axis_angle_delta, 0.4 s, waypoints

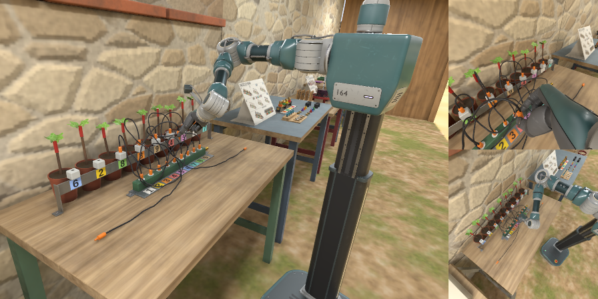R 346 -517 219, 44 -44 -78, -71 -71 0, 1, tips 14 36 124, 16 59 125, 6 45 63, -10 43 57, -22 42 51. Base. Camera 957 296 558, -68 -64 -37, -70 71 6

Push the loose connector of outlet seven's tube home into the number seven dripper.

position: 0.0 0.0 0.0; gripper: 0.0; thumb: 0.1 0.6 -0.2; index: 0.1 -0.5 -0.2; middle: 0.0 0.0 0.0; ring: 0.0 0.0 0.0; little: 0.0 0.0 0.0
base: -11.9 -3.2 -0.1
